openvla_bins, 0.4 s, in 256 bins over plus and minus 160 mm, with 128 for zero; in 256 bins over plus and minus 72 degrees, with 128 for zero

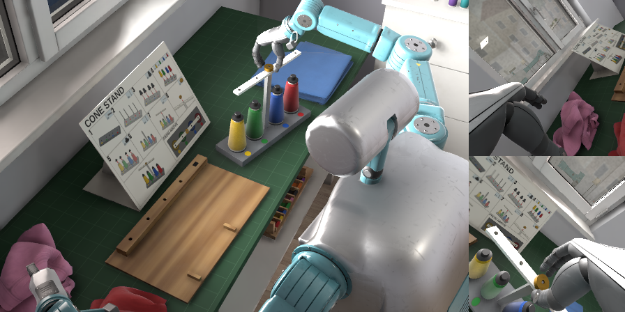R 98 -259 1793, 0 73 68, -83 -38 40, 34, tips 15 23 124, 24 71 125, 7 72 125. L -351 277 1214, -19 46 87, 52 79 -31, 96, tips 15 12 123, 21 -106 124, 4 -106 125. Base. Camera 2034, 0 -73 -69

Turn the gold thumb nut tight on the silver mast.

129 129 129 128 80 83 44 128 137 128 128 120 128 128 119 128 128 128 128 128 128 128 255 128 128 128 128 128 128 128 128 128 128 128 128
